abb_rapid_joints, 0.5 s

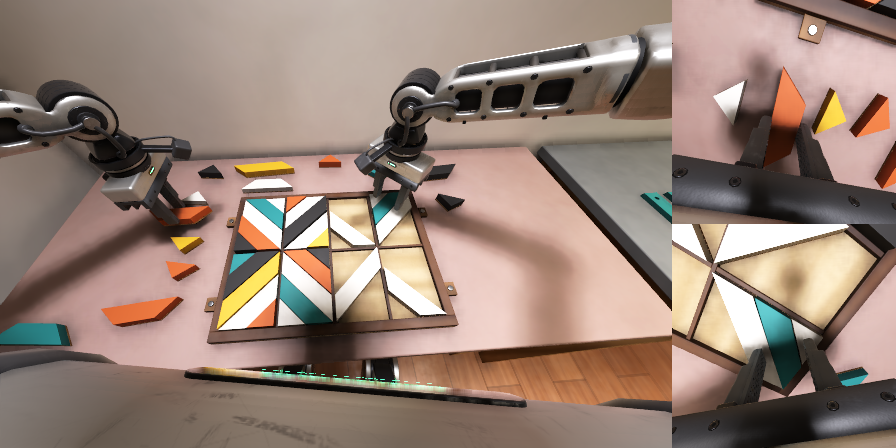R joints 100 25 -112 96 -82 71 -74, 447 -85 47, 0 0 -100, 62 79 0, 45. L joints 108 76 -120 113 -91 77 -44, 375 358 50, 0 0 -100, -99 -17 0, 30. Torso joints 352. Base. Head 4 55. Camera 112 5 414, 57 4 -82, 7 -100 0
T_ROB_R: MoveAbsJ [99.9,25.0,-112.3,95.6,-82.3,71.2,-74.5], vmax, fine, tool0;
T_ROB_R: g_MoveTo 44.6;
T_ROB_L: MoveAbsJ [108.1,76.2,-119.8,113.2,-90.8,77.2,-44.4], vmax, fine, tool0;
T_ROB_L: g_MoveTo 29.6;
Set_torso [351.6];
Set_base [0.0,0.0,0.0];
Set_head [4.0,54.9];

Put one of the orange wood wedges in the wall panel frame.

T_ROB_R: MoveAbsJ [100.4,25.2,-111.7,80.9,-77.6,74.7,-56.5], vmax, fine, tool0;
T_ROB_L: MoveAbsJ [110.9,65.5,-114.4,118.6,-84.8,82.0,-22.0], vmax, fine, tool0;
T_ROB_L: g_MoveTo 19.7;
Set_base [-0.1,0.0,0.0];
